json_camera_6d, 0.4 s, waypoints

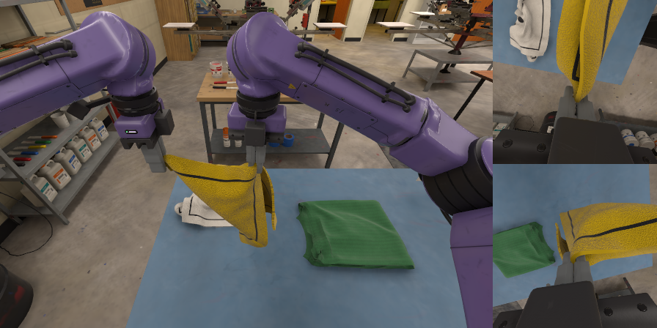R 19 1 438, 0 76 66, -99 -9 11, 5. L -177 0 438, 0 75 66, 1 66 -75, 7. Base. Head 0 41. Camera 1564, 0 -75 -66
{"right": {"position": [0.019, 0.001, 0.438], "rotation": [-0.140, 0.649, -0.748, -0.990, -0.091, 0.107], "gripper": 0.005}, "left": {"position": [-0.177, 0.000, 0.438], "rotation": [1.000, -0.010, 0.010, 0.014, 0.658, -0.753], "gripper": 0.007}, "base": [0.000, 0.000, 0.000], "head": [0.000, 0.719]}

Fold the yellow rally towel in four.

{"right": {"position": [0.018, 0.002, 0.436], "rotation": [0.172, 0.645, -0.744, -0.985, 0.111, -0.131], "gripper": 0.007}, "left": {"position": [-0.177, 0.000, 0.438], "rotation": [1.000, -0.010, 0.011, 0.014, 0.658, -0.753], "gripper": 0.006}, "base": [0.000, 0.000, 0.000], "head": [0.001, 0.722]}
